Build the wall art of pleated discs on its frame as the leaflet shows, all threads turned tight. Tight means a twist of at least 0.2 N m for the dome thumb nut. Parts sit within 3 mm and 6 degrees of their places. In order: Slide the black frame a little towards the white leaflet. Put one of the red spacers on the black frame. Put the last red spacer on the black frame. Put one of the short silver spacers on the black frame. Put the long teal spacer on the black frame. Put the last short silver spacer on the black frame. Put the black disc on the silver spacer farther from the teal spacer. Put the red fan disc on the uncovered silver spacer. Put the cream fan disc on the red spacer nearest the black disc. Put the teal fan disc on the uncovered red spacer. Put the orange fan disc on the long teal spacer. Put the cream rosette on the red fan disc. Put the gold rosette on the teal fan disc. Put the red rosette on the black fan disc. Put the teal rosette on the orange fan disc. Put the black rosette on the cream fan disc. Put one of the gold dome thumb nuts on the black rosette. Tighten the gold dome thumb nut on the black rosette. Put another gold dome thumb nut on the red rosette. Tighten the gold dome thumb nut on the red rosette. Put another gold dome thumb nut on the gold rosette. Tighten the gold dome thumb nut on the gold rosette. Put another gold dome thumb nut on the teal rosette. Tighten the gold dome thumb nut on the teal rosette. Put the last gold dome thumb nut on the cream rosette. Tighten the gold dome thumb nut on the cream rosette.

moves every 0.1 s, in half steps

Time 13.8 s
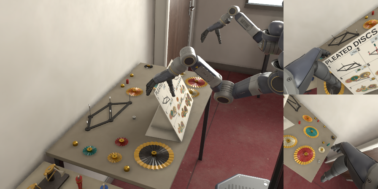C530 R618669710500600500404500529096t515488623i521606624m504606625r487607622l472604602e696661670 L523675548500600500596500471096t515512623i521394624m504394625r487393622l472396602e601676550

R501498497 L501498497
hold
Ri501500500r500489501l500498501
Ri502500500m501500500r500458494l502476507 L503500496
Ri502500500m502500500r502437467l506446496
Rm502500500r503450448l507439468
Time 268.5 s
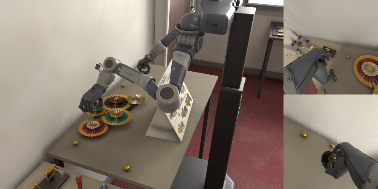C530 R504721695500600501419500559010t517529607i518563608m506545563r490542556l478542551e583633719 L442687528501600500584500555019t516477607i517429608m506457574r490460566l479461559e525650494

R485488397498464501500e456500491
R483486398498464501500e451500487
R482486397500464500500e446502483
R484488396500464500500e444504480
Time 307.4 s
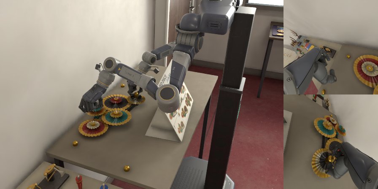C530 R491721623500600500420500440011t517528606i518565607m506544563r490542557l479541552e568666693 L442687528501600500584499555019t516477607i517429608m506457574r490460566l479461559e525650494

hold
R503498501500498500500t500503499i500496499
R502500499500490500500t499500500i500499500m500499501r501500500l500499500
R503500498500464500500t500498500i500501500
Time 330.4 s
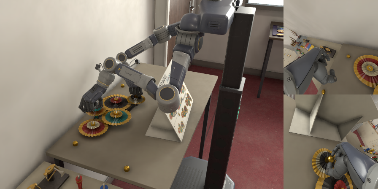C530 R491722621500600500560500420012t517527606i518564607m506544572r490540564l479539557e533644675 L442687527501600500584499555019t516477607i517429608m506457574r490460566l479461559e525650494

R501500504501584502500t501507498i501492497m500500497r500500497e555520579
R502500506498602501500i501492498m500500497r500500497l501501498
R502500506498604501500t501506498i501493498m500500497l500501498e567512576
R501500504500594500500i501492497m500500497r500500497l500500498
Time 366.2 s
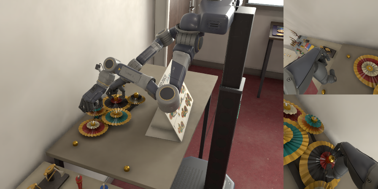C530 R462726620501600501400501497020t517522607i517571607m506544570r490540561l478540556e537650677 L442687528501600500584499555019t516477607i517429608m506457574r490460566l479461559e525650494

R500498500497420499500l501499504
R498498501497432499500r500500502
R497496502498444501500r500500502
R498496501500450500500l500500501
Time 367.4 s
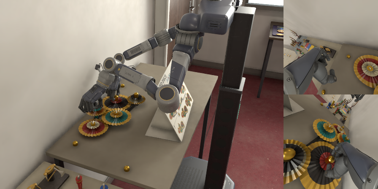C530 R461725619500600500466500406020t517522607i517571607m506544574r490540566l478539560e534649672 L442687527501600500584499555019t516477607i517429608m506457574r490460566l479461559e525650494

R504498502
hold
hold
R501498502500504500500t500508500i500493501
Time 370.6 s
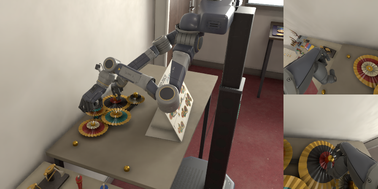C530 R462725620500600500456500590011t517529606i518565608m506545563r490543556l478542551e531650645 L442687528501600500584499555019t516477607i517429608m506457574r490460566l479461559e525650494

R506498501500490500500t500502499i500498499e497498514
R502498503500456500500t500499500i500501500e504508557
R502498503500422500500t500497500i500502500
R502500503500406500500t499496500i500503500
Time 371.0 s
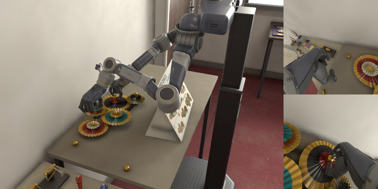C530 R462725620500600500430500572014t517528606i517567608m506545563r490543556l478542551e532651657 L442687527501600500584499555019t516477607i517429608m506457574r490460566l479461559e525650494

R501500502498402501500t499496500i500503500e524500599
R500500500498400501500t499497500m500500502r500499501l500499501
R500498500500400500500r500499502e517480577
R500498500500410500500m500499505l500499501
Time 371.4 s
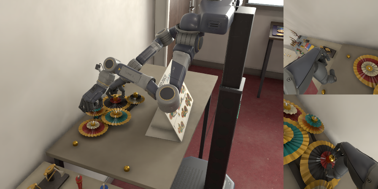C530 R461725620501600501400501496019t516523606i517571608m506545565r490542557l478541552e537650677 L442687528501600500584499555019t516477607i517429608m506457574r490460566l479461559e525650494

R500498500497420499500m500499505r500499502l500500501
R501498502497430499500l500500502e491462523
R499496503498442501500r500500502
R498496501500450500500r500500502
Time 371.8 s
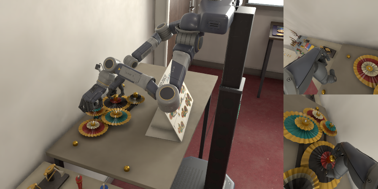C530 R461725620501600500414501448019t516523606i517571608m506544569r490542559l478541554e536643683 L442687528501600500584500555019t516477607i517429608m506457574r490460566l479461559e525650494

R498496501500452500500l501500502
R500496500498452501500m500500502r500499503
R503498501498448501500m500500503r500499504
R504500499500442500500t501500500m500500503r500499504l500500502
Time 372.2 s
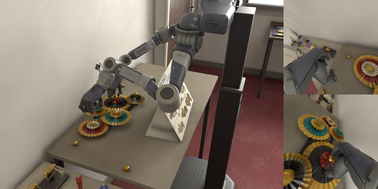C530 R461725620501600500435501424019t516523606i517571608m506544571r490541562l478541555e537646680 L442687528501600500584499555019t516477607i517429608m506457574r490460566l479461559e525650494

R503500498501434502500m500500503r500500502
R503498498499446503500i499500500r500500502
R503498498l500500502
R503498501500494500500
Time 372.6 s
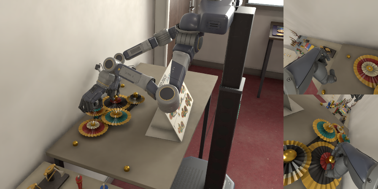C530 R461725619500600500466500406019t517523606i517571608m506544574r490540565l478541558e534648672 L442687527501600500584499555019t516477607i517429608m506457574r490460566l479461559e525650494

Rr500500501
Rl501498502
Rt500501500i500499500
R501498502500502500500t500509500i501490500
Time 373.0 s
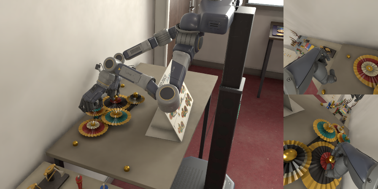C530 R461725620501600500466500406018t517524606i517570608m506544574r490540566l479539560e534648672 L442687528501600500584499555019t516477607i517429608m506457574r490460566l479461559e525650494

R498496501500504500500t500503500i500498499
R498496501500506500500t500504499i500496498m500500498r500500498l500501498
R501498502501506502500t501505498i501496497m500500497r500500497l501500497
R503498501501504502500t500507497i501494497m500500497l501500497
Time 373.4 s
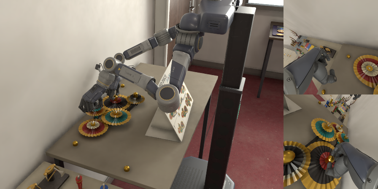C530 R460725620500600500462500407012t517528606i518565607m506544572r490540564l479539558e534648672 L442687528501600500584499555019t516477607i517429608m506457574r490460566l479461559e525650494

R503498501500506500500t501507497i501494498m500500497r500500497l501500497
R501498502500522500500t501507497i501493498m500500497r500500497e503494519
R502498503500548500500m500500497r500500497l500500498
R502498503500560500500m500500497r500500497l500500498
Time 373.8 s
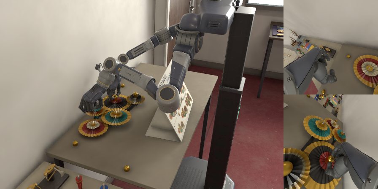C530 R460725620500600500441501419011t518528606i518565607m506544568r490540561l479539555e536647678 L442687527501600500584499555019t516477607i517429608m506457574r490460566l479461559e525650494

R504498502500556500500m500500497l500500498
R504498502500552500500m500500497r500501497l500501498
R503498501500548500500e484462505
R503498501499546498500m500501497l500501498
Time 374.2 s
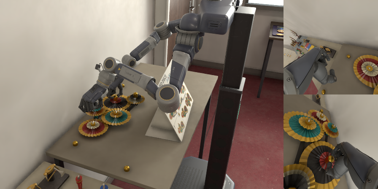C530 R460725620500600501415501447011t518528606i518565607m506544565r490541558l479540553e534641682 L442687528501600500584499555019t516477607i517429608m506457574r490460566l479461559e525650494

R506498501499548498500r499501498
R506498501500556500500
R504500499500568500500
R504498499500580500500r500502499l500501499e496532462
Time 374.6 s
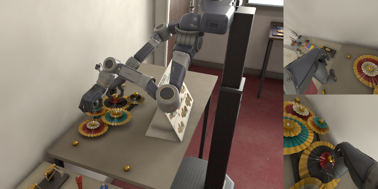C530 R461725620501600500401501490012t518529606i517565607m506545563r490542556l478541551e534643680 L442687528501600500584499555019t516477607i517429608m506457574r490460566l479461559e525650494

R504498499500592500500
R503500501500600500500e482522421
R503500501500602500500
R503500501500600500500
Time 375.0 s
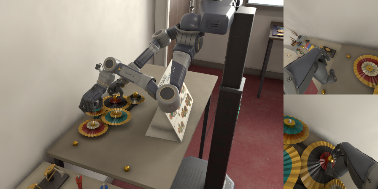C530 R461725620500600499419500559012t517528606i517565608m506545563r490543556l478542550e531648665 L442687527501600500584500555019t516477607i517429608m506457574r490460566l479461559e525650494

R506500501502596499500e483496387
R506500501502586499500
R506500501501552497500
R506500501499518498500
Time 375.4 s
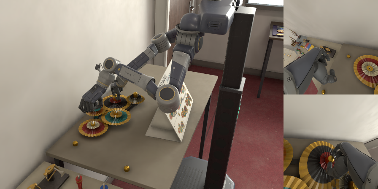C530 R461725620500600500457500590012t517529606i517565608m506545563r490543556l478542550e529647645 L442687527501600500584499555019t516477607i517429608m506457574r490460566l479461559e525650494

hold
hold
hold
hold
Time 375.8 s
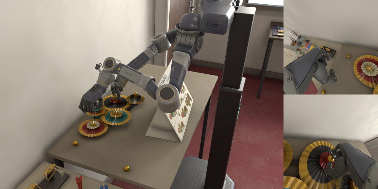C530 R461725620500600500457500590012t518528606i517565607m506545563r490543556l478542550e529647644 L442687528501600500584500555019t516477607i517429608m506457574r490460566l479461559e525650494

R504498502500498500500t500503499i501496499
R504498502500490500500t500499500i500499500
R502500503500458500500t500498500i500501500
R499500503500424500500t499497500i499503500e508506593
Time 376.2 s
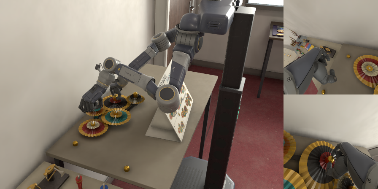C530 R461725620500600500438500579014t518527606i517566608m506545563r490543556l478542550e529648650 L442687527501600500584499555019t516477607i517429608m506457574r490460566l479461559e525650494

R502498503500406500500t499496500i499504500
R502498503500398500500e519494605
R500498500498396501500i500502500m500499502r500499502l500499501
R500498500497398499500m500499506r500498504l501497503e518476579
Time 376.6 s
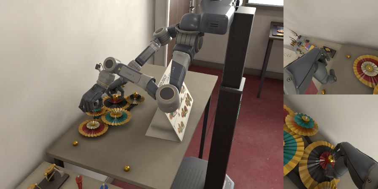C530 R461725620501600500401501513019t517523606i517570608m507544564r490542557l478541551e533647673 L442687528501600500584499555019t516477607i517429608m506457574r490460566l479461559e525650494

R502498499497408499500m500498507r500497505l501498505
R500498500498422501500m500499507r500499506e499466534
R498498501498434501500m500500505l500501504
R497496502498446501500r500500502l500501503
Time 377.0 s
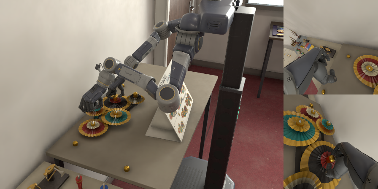C530 R460725620501600500409501458018t517523606i517570608m506543572r490541563l478540557e534640681 L442687528501600500584499555019t516477607i517429608m506457574r490460566l479461559e525650494

R498496501498454501500m500501502r500500502l500500503
R500498500501458502500r500500502
R500498500501458502500r500500502
R503498501500452500500
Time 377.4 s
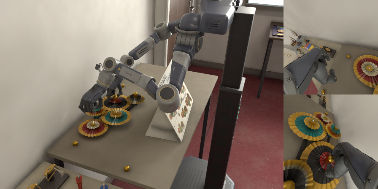C530 R460725620500600501428501431019t517523606i517570608m506544574r490541565l478539559e534641681 L442687528501600500584499555019t516477607i517429608m506457574r490460566l479461559e525650494

R504498499500444500500r500500501l501500501
R503500498500436500500
R503500498498438501500
R503498498498460501500m500500501
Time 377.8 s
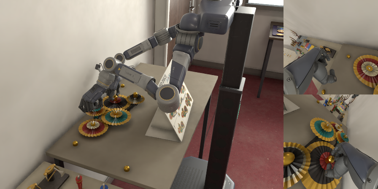C530 R460725620501600500463500407019t517523606i517570608m506544574r490541566l479539560e534647673 L442687528501600500584499555019t516477607i517429608m506457574r490460566l479461559e525650494

hold
hold
hold
hold
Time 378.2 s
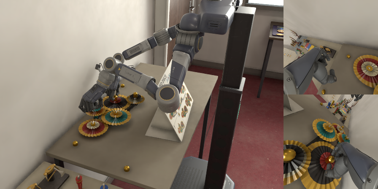C530 R460725620500600500466500406019t517523606i517570608m506544575r490541566l479539560e533647671 L442687528501600500584500555019t516477607i517429608m506457574r490460566l479461559e525650494

hold
R504498502
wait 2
Rt500501500i500499500
R503498501500502500500t500509500i501491500
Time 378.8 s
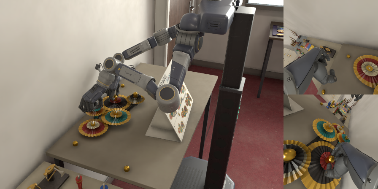C530 R460725620500600500466500406019t517523606i517570608m506544575r490541566l479539560e533647672 L442687528501600500584499555019t516477607i517429608m506457574r490460566l479461559e525650494

R500498500500504500500t500503500i500498499m500500499
R500498500500506500500t500504498i500497498m500500498r500500498l500500498
R501498502500506500500t500505497i501495497m500500497r500500497
R503498501500506500500t500507498i501494498m500500497l500500497e499494506
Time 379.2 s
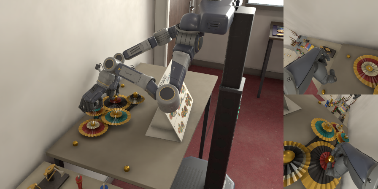C530 R460725620501600500462500407012t517528606i518566607m507544573r490541564l479540558e533647672 L442687528501600500584499555019t516477607i517429608m506457574r490460566l479461559e525650494

R503496501501510502500t500507498i501494498m500500497r500500497e499494510
R501498502501530502500t501507498i501493498m500500497r500500497l501500498
R502498503500554500500t501508497m500500497r500500497l501501498
R504498502500558500500m500500497r500500497l501501498e503474537
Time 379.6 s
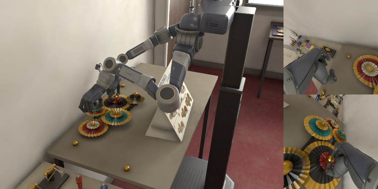C530 R460725620501600501442501419011t517528606i518565607m507544569r490540561l479540555e535646678 L442687528501600500584499555019t516477607i517429608m506457574r490460566l479461559e525650494

R504498502498552501500m500500497l500500498
R504498502498548501500m500500497r500501497l500500498
R504498499499546498500e486470500
R504498499499546498500m500500497l500501498e492488496
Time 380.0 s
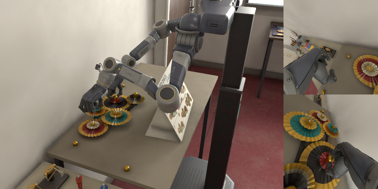C530 R460725620500600500417500445011t517528606i518565607m507544565r490541558l479540553e533638682 L442687528501600500584499555019t516477607i517429608m506457574r490460566l479461559e525650494

R504498499499546498500
R504500499500554500500m500501498r499501499
R504498499500566500500
R503498501500578500500e500532464
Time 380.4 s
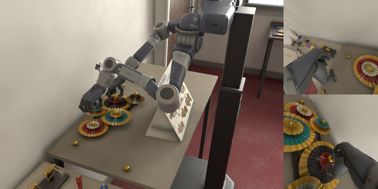C530 R460725620500600500401500483011t517528606i518565607m507545563r490542557l479541552e533641680 L442687528501600500584500555019t516477607i517429608m506457574r490460566l479461559e525650494

R503498501500592500500
R503498501500600500500e482524421
R503500501500604500500
R503500501502602499500e479506392
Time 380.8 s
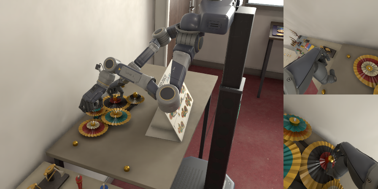C530 R460725620500600499415500552012t517528606i518565607m507545562r490542557l478541552e531647665 L442687528501600500584500555019t516477607i517429608m506457574r490460566l479461559e525650494

R506500501502596499500
R506500501502584499500
R506500501499550498500
R506498501499518498500
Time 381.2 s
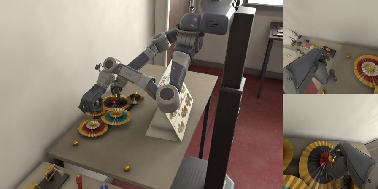C530 R461725620500600500456500590012t516529606i517565607m507545562r490542557l478541552e529647645 L442687527501600500584499555019t516477607i517429608m506457574r490460566l479461559e525650494

hold
hold
hold
hold
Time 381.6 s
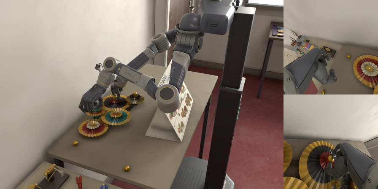C530 R461725620500600500458500591012t517528606i518565607m507545562r490542557l478541552e528646644 L442687528501600500584499555019t516477607i517429608m506457574r490460566l479461559e525650494

R506500501
hold
hold
R506498501500498500500t501505498i501495498r500501499
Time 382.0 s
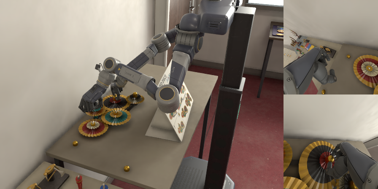C530 R461725620500600500458500591012t518529606i518565607m507545562r490542557l478541552e529646644 L442687528501600500584499555019t516477607i517429608m506457574r490460566l479461559e525650494

R506498501500490500500t500501500i500498500r500500499
R502500503500458500500t500499500i500501500r500499500
R502498503500426500500t499497500i500502500r500500501e506502592
R502498503498408501500t499496500i500503500
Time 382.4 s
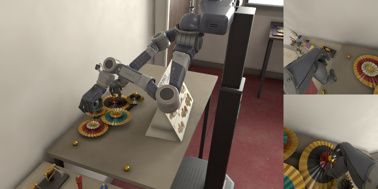C530 R461725620500600500439500579013t518528607i517566608m507545562r490542556l478541551e529647656 L442687527501600500584499555019t516477607i517429608m506457574r490460566l479461559e525650494

R501500502498400501500t499496501i500503500e518492603
R500500500500398500500t499497500m500500501
R500498500500396500500m500499503r500500502l500499502e516476578
R500498500497408499500m500499506r500498503l500499503
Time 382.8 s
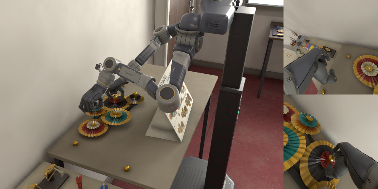C530 R461726620501600501401501515019t517523607i517570608m507545563r490542557l478541552e533644676 L442687528501600500584500555019t516477607i517429608m506457574r490460566l479461559e525650494

R500498500497424499500m500499506r500498503
R498496501498434501500r500499503l500500502e492466517
R499496503498444501500i499500500
R499496503498452501500r500500502l500500502e490480499
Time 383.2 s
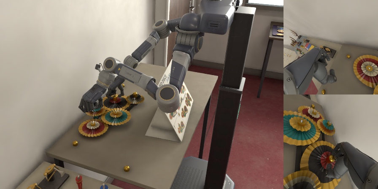C530 R460726620501600500409501459019t516523606i517570608m507543569r490540561l478540555e533638681 L442687528501600500584499555019t516477607i517429608m506457574r490460566l479461559e525650494

R498498501501456502500m500500502r500500502
R500498500501456502500m500500503r500500502
R504498499500452500500m500500504r500500502l501500502
R503498501500446500500r500500502
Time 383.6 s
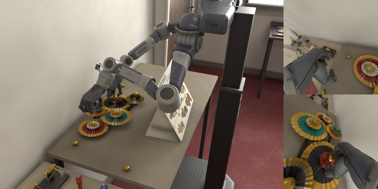C530 R460725620501600501428501431019t516523606i517570608m507543572r490540563l478540557e534642681 L442687527501600500584499555019t516477607i517429608m506457574r490460566l479461559e525650494

R503498498500436500500r500500502
R503500498498436501500l500500501
R503500498498458501500r500500501l500499501
R504498499
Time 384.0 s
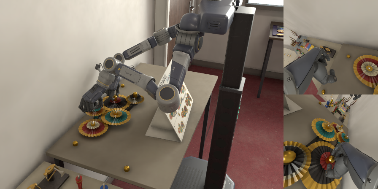C530 R460726620501600500465500406019t516523606i517570608m507543574r490540566l478540559e533647671 L442687527501600500584499555019t516477607i517429608m506457574r490460566l479461559e525650494

hold
hold
hold
hold
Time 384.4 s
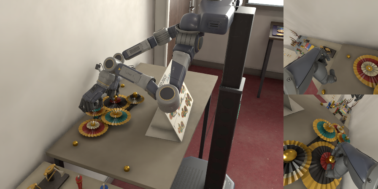C530 R460725620500600500466500406019t516523606i517570608m507543574r490540566l478539559e533647672 L442687528501600500584500555019t516477607i517429608m506457574r490460566l479461559e525650494

R500498500
hold
hold
hold
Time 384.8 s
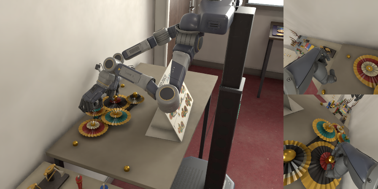C530 R460725620500600500466500406019t516523606i517570608m507543574r490540566l478539559e532646671 L442687528501600500584499555019t516477607i517429608m506457574r490460566l479461559e525650494

R501498502500502500500t501505500i501495500
R499498503500504500500t501510500i501492500
R501496502500506500500t500503499i500497499
R503498501500506500500t500504498i500497498m500500497r500500497l501500498
